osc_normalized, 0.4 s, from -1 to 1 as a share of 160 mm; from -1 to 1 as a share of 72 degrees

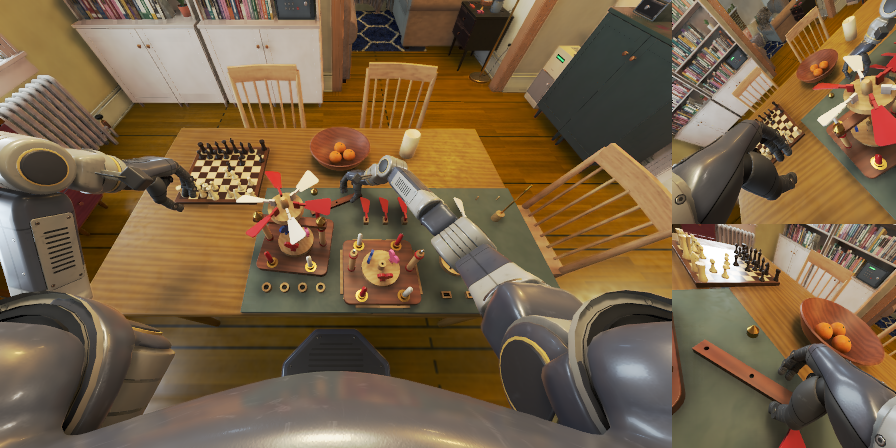R 652 -48 39, -14 23 -96, 86 51 -1, 41, tips 15 20 124, 23 75 125, 6 75 125, -10 40 65, -21 40 58. L 414 341 316, -1 0 -100, -99 17 1, 23, tips 15 -27 125, 24 -66 125, 6 -66 125, -10 -40 66, -21 -39 59. Base. Head 0 58. Camera 104 1 711, 53 0 -85, 0 -100 0

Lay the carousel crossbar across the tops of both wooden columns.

[-0.002, 0.003, 0.065, 0.000, 0.000, 0.000, 0.04, 0.000, 0.000, 0.000, 0.000, 0.000, 0.000, 0.000, 0.000, 0.000, 0.000, 0.000, 0.000, -0.002, -0.009, 0.015, -0.007, 0.000, 0.003, 0.000, 0.000, 0.000, 0.51, 0.000, 0.000, 0.000, 0.000, 0.000, 0.000, 0.000, 0.000, 0.000, 0.000, 0.000, 0.000, 0.000, 0.000, 0.000, 0.000, 0.000, 0.000, 0.000, 0.000]
